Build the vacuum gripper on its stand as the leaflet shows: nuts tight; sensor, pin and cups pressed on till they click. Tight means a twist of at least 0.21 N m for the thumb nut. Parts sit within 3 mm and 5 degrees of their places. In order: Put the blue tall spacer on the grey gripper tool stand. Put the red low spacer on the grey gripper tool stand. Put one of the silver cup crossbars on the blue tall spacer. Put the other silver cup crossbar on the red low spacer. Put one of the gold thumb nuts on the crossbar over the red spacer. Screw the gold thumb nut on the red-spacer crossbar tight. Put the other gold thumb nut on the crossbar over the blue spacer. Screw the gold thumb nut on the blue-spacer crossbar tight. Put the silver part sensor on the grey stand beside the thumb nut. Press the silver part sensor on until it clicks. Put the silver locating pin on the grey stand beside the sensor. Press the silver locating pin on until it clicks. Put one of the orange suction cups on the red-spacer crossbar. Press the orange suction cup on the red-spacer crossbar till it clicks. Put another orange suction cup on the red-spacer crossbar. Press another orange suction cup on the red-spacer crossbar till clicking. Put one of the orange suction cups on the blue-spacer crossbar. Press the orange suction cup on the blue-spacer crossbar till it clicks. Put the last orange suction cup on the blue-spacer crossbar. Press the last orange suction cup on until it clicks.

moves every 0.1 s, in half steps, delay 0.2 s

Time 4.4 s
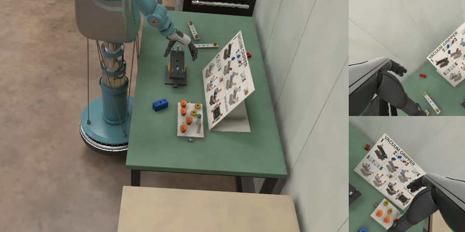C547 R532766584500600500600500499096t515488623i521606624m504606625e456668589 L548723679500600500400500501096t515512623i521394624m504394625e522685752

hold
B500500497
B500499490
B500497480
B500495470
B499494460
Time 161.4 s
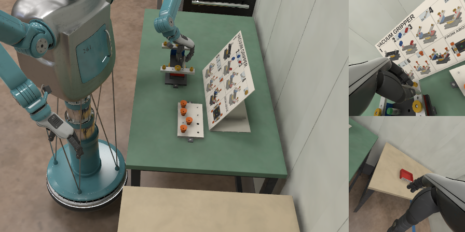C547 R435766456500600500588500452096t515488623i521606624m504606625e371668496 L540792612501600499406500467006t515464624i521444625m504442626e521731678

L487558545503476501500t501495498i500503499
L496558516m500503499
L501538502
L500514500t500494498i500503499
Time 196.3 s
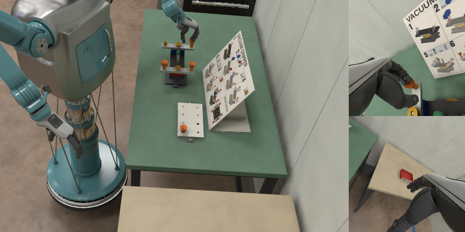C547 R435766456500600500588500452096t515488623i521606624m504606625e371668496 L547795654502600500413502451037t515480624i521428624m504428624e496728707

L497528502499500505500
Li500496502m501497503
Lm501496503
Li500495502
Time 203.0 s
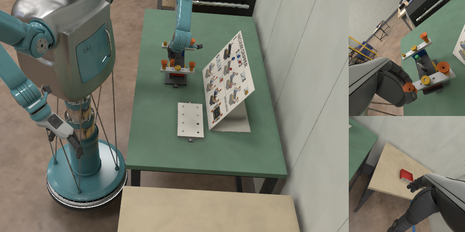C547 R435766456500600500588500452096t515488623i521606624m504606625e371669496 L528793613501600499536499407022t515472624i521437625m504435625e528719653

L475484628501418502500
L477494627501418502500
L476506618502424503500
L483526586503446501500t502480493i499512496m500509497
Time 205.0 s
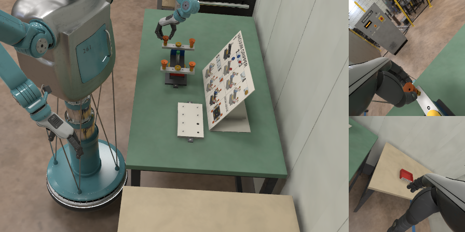C547 R435766456500600500588500452096t515488623i521606624m504606625e371668496 L519797660501600498598499482022t515473624i520437625m504435625e500727704

hold
Lt501485496i500509497m500506498
Lt500495499i500503499m500502499
L500500500t500501500i500499500m500499500
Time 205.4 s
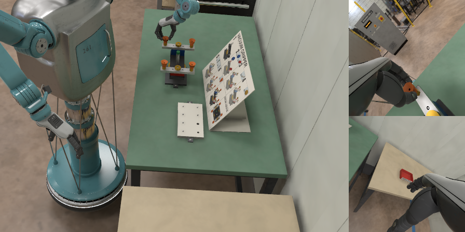C547 R435766456500600500588500452096t515488623i521606624m504606625e371668496 L518798660501600498598499482022t515473624i520437625m504435625e500727704

Lt500501500
Lt500501500i500498500m500498500
Lt500502500i500498500m500498500
Lt500505500i500492500m500494500
Lt500506500i500492500
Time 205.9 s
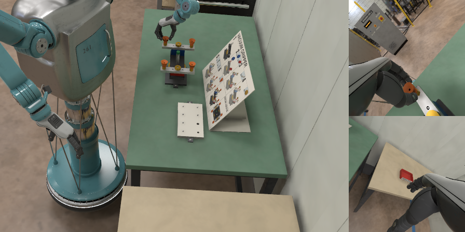C547 R435766456500600500588500452096t515488623i521606624m504606625e371668496 L518798660501600498598499482026t515475624i521436625m504433625e500727704

Lt500503500
Lm500498500
hold
hold
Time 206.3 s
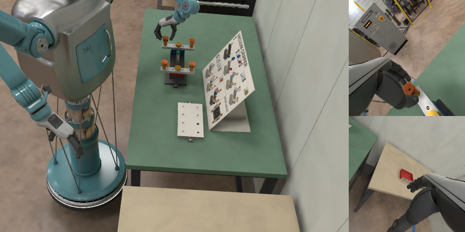C547 R435766456500600500588500452096t515488623i521606624m504606625e371668496 L518798660501600498598499482038t515480624i521427625m504428625e500727704

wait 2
L500496500
L500484500
L502472499
L508476498503500501500
L518486494505500501500
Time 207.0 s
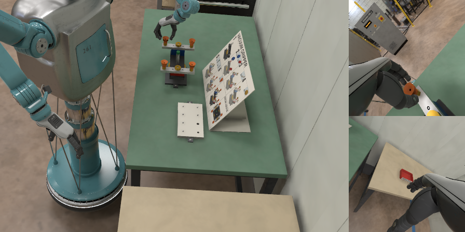C547 R435766456500600500588500452096t515488623i521606624m504606625e371668496 L519796660501600498598499483038t515480624i521427625m504427625e500727704

L528496493
L533502492
L520506495
L508512498
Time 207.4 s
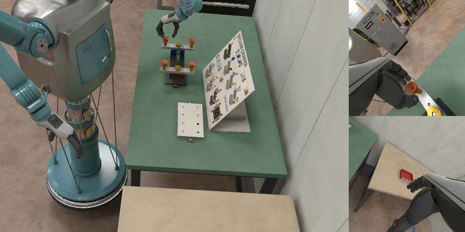C547 R435766456500600500588500452096t515488623i521606624m504606625e371668496 L522793659500600500598500482038t515480624i521427625m504427625e503726702

L502516499
L501520502
L503524501
L503528501i500499501
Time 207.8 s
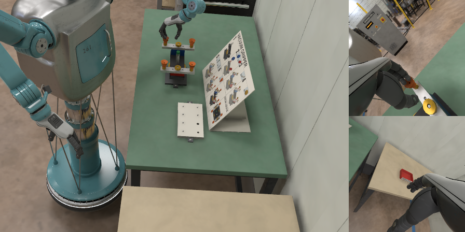C547 R435766456500600500588500452096t515488623i521606624m504606625e371668496 L525794659500600500598500482038t515480624i521427625m504427625e505725700

L503528501
Lm500498502
Li500498502m500497502
Li500497502
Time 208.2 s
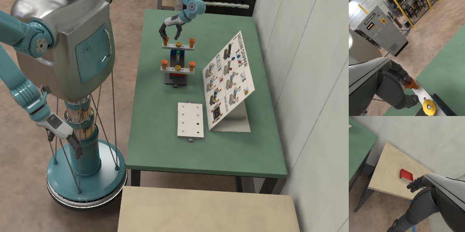C547 R435766456500600500588500452096t515488623i521606624m504606625e371668496 L524795659498600501598502482037t515480624i521428624m504428624e506726699

Lm500496503
Li500496502
L503526501t500503501i500492502m500492503
L503514501t500508500i499486501m500485502
L503500501i499484501m500484502
L495476499t500505500i499484500m500484501
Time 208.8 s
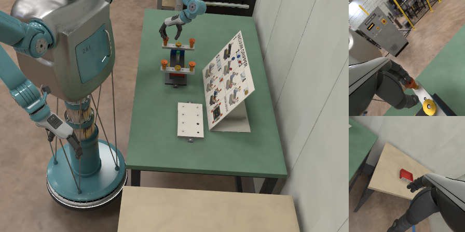C547 R435766456500600500588500452096t515488623i521606624m504606625e371668496 L525795658498600501598502482039t515481624i522427625m504427625e506726699

L485448495i500491500
L474418487i500503499m500502499
L468406481i500507500m500507499
L469418483
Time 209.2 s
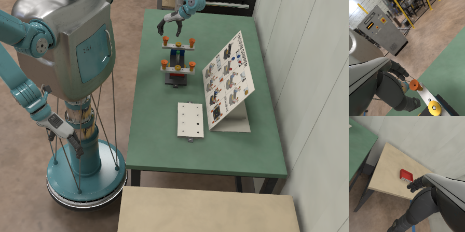C547 R435766456500600500588500452096t515488623i521606624m504606625e371668496 L523787658500600500598500482062t515488624i521411626m504411626e504725701

L476438486
L486466492m500502500
L496488498
hold
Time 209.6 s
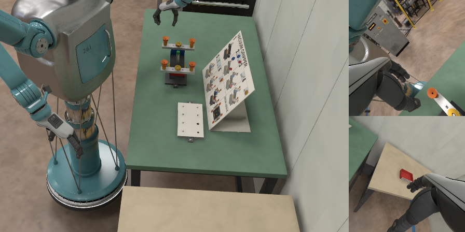C547 R435766456500600500588500452096t515488623i521606624m504606625e371668496 L517772654501600500598499482055t515488624i521418626m504418625e501723703

hold
hold
hold
hold
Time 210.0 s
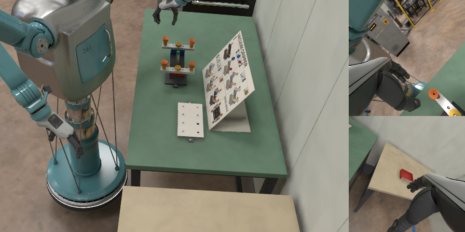C547 R435766456500600500588500452096t515488623i521606624m504606625e371668496 L517771654500600500598500482054t515488624i521418626m504419625e501723703

hold
hold
hold
hold
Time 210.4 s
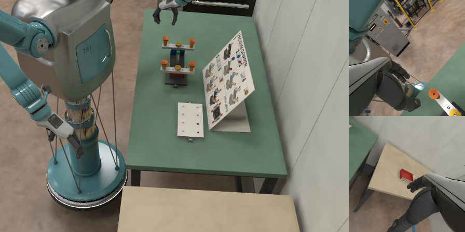C547 R435766456500600500588500452096t515488623i521606624m504606625e371668496 L517771654500600500598500482054t515488624i521418626m504419625e501723703

hold
hold
hold
hold
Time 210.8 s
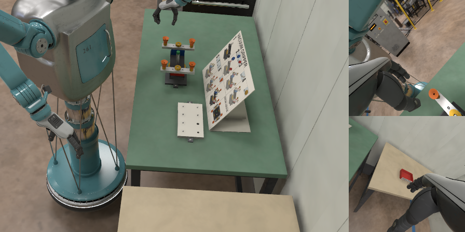C547 R435766456500600500588500452096t515488623i521606624m504606625e371668496 L517771654500600500598500482054t515488624i521418626m504419625e501723703

done
